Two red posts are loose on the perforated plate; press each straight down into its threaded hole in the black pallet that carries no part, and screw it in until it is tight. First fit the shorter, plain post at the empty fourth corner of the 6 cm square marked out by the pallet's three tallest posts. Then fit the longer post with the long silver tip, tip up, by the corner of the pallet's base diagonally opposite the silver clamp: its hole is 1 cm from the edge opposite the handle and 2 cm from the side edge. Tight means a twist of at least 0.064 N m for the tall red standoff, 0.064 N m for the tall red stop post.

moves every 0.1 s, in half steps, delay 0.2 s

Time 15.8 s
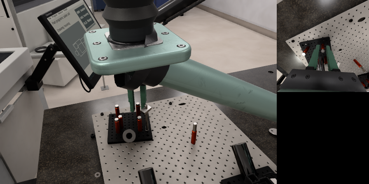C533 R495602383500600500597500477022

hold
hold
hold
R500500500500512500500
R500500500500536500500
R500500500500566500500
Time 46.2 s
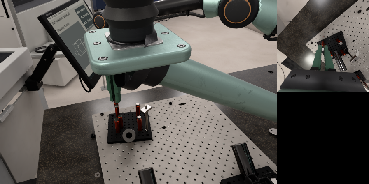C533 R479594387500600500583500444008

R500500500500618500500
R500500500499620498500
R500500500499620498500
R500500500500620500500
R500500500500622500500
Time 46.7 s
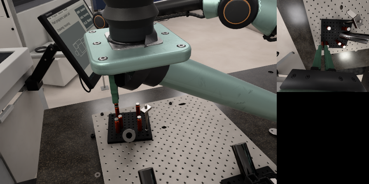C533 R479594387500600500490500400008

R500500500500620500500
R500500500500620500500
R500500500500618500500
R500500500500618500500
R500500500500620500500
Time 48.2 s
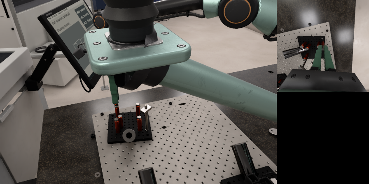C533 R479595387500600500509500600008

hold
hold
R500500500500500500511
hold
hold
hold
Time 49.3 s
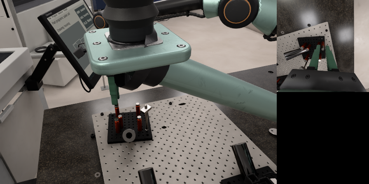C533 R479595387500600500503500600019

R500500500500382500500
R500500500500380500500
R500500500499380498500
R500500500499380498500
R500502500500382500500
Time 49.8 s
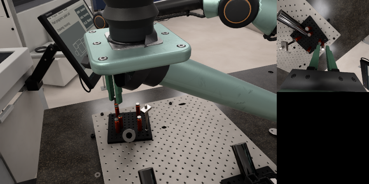C533 R479595387500600500416499554019

R500500500500380500500
R500500500500380500500
R502500499500380500500
R500500500500380500500
R500500500500380500500
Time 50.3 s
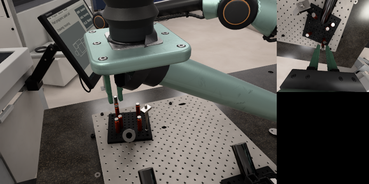C533 R479595387500600500412500452019

R500500500500380500500
R500500500500380500500
R500500500500382500500
R500500500500380500500
R500500500500380500500
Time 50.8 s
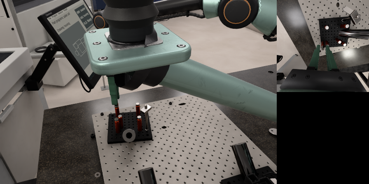C533 R479595387500600500501500400019

R500500500500380500500
R500500500500380500500
R500500500500380500500
R500500500500378500500
R500500500500392500500
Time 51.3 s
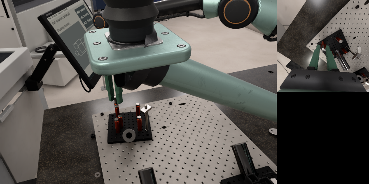C533 R479595387500600500589500454019

R500500500500416500500
R500500500500448500481
R500500500500476500500
hold
hold
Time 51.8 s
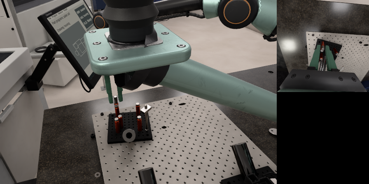C533 R479595387500600500596500527008

R500500500500514500500
R500500500500536500500
R500500500500566500500
R500500500500594500500
R500500500500614500500
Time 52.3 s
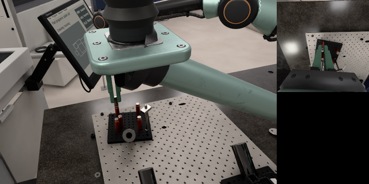C533 R479595387500600500599500511008

R500500500500618500500
R500500500500620500500
R500500500500620500500
R500500500500620500500
R500500500499620498500
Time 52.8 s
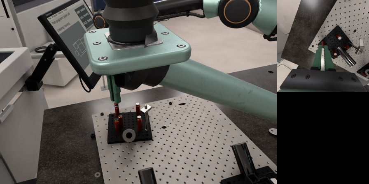C533 R479595387500600500561500421008

R500500500499620498500
R500500500500620500500
R500500500500620500500
R500500500500620500500
R500500500500620500500
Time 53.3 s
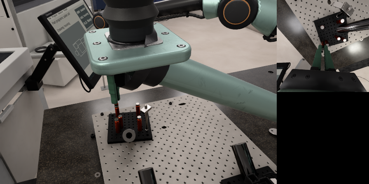C533 R479595387500600500458500409008

R500500500500620500500
R500500500500620500500
R500500500500620500500
R500500500500620500500
R500500500500620500500
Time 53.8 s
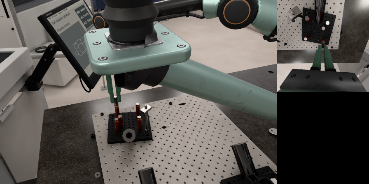C533 R479595387500600500400500493008

R500500500500620500500
R500500500500620500500
R500500500500620500500
R500500500500620500500
R500500500500606500500
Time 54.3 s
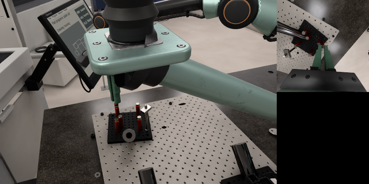C533 R479595387500600500448500585008

R500500500500582500500
R500500500500554500500
hold
R500500500500506500500
hold
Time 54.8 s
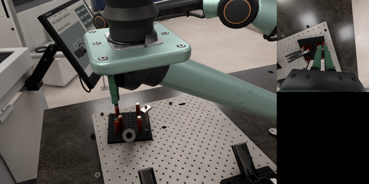C533 R479595387500600500520500598008

hold
R500500500500500500511
hold
hold
hold
R500500500500486500500
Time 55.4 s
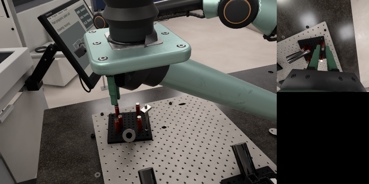C533 R479595387500600500520500598019

R500500500500464500500
R500500500500434500500
R500500500500406500500
R500500500500388500500
R500500500500380500500
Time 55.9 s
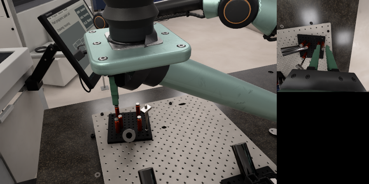C533 R479595387500600500486500599019

R500500500500380500500
R500500500500380500500
R500500500499380498500
R500500500499380498500
R500500500500380500500
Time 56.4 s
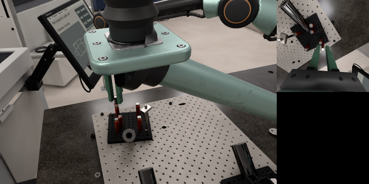C533 R479595387500600500407499536019

R500500500500380500500
R500500500500380500500
R502502499500380500500
R500500500500378500500
R500500500500380500500
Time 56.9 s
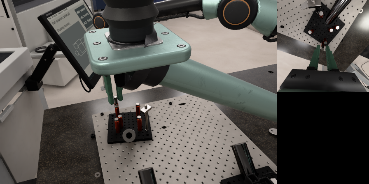C533 R478595387500600500424500435019

R500500500500380500500
R500500500500380500500
R500500500500380500500
R500500500500380500500
R500500500500380500500
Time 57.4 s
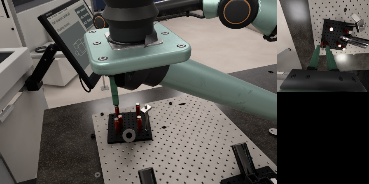C533 R479595387500600500523500403019

R500500500500380500500
R500500500500380500500
R500500500500380500500
R500500500500392500500
R500500500500416500500
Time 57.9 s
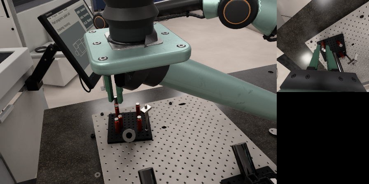C533 R479595387500600500597500474019

R500500500500446500481
R500500500500476500500
hold
hold
hold
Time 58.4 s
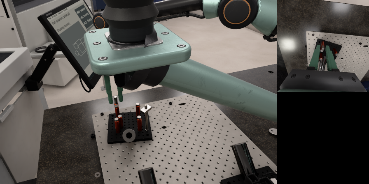C533 R479595387500600500596500528008

hold
R500500500500512500500
R500500500500534500500
R500500500500562500500
R500500500500588500500
R500500500500604500500
R500500500500610500500
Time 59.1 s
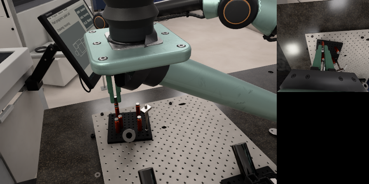C533 R479595387500600500600500504008

R500500500500612500500
R500500500500612500500
R500500500500612500500
R500500500499610498500
R500500500499612498500
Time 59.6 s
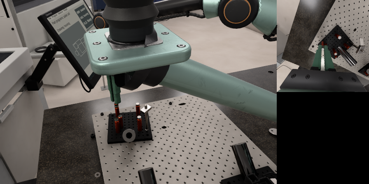C533 R479595387500600500559500419008

R500500500500610500500
R500500500500612500500
R500500500500612500500
R500500500500606500500
R500500500500596500500
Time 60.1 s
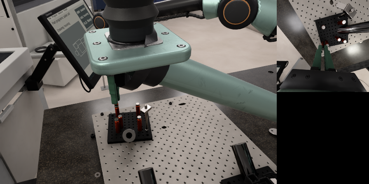C533 R479595387500600500464500407008

R500500500500576500500
R500500500500550500500
R500500500500528500500
R500500500500512500500
hold
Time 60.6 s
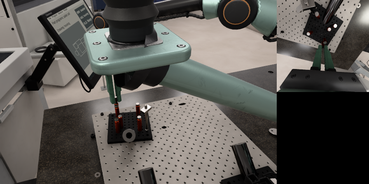C533 R479595387500600500410500456008

hold
R500500500500500500513
hold
hold
hold
R500506500
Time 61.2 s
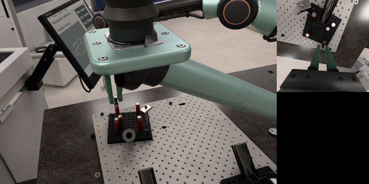C533 R479595387500600500408500461021

R500512500
R500522500
R500530500
R500532500
R500524500
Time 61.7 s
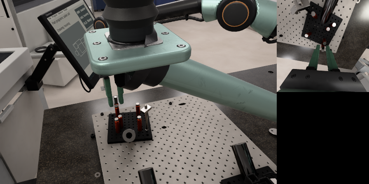C533 R479598387500600500408500461021

R500512500
R500504500
R500500500500500500479
hold
hold
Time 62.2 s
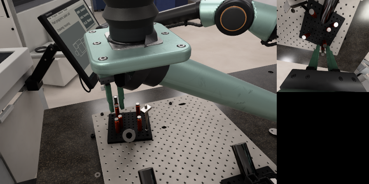C533 R479603387500600500408500461021

hold
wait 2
R500500500500514500500
R500500500500542500500
R500500500500562500500
R500500500500568500500
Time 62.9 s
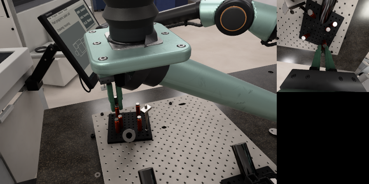C533 R479603387500600500405500467011

R500500500500554500500
R500500500500528500500
hold
R500500500500502500500
hold
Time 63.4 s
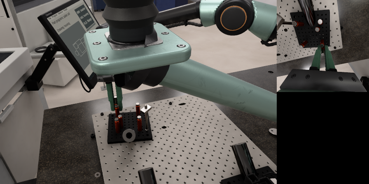C533 R479603387500600500400500509011

hold
R500500500500500500513
hold
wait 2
R500492500500500500507
R500480500
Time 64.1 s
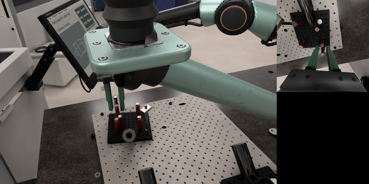C533 R479603387500600500400500510024

R502456499500500500522
R502428499
R510410493500500500522
R525410487
R537420479499500498505
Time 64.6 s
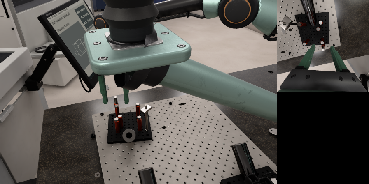C533 R479594387500600500400500510053

R544434476
R539452480
R528470485
R516484493
R507494497
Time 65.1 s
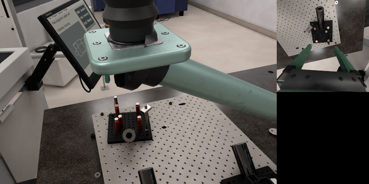C533 R487574382500600500400500510080

R502500499
hold
hold
hold
hold
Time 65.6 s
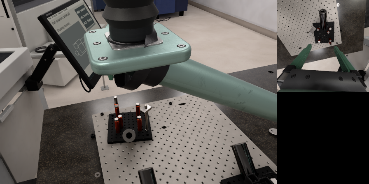C533 R490572381500600500400500510080

hold
hold
hold
hold
hold
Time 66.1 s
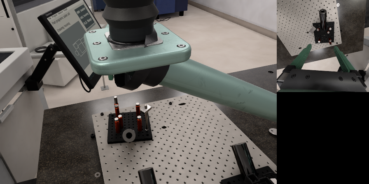C533 R490573381500600500400500510080

hold
hold
hold
hold
hold
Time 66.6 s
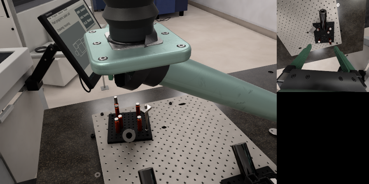C533 R490573381500600500400500510080

done
